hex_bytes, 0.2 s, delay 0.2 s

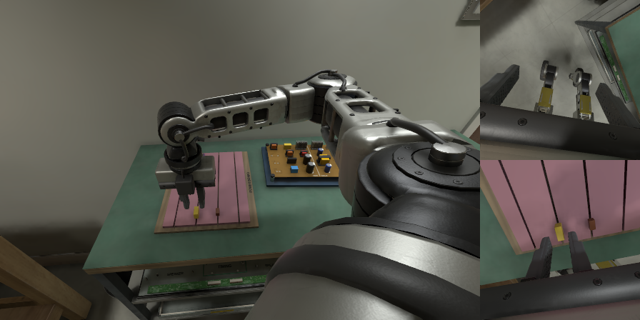R -107 389 314, 0 100 0, 100 0 7, 25. L -339 251 51, 0 100 0, 64 0 77, 110. Base. Head -50 40. Camera 1273, 0 64 77, 100 0 0

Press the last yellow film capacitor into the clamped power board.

7FD7FD8C9800800800C6A800800800800800800000800800800800800
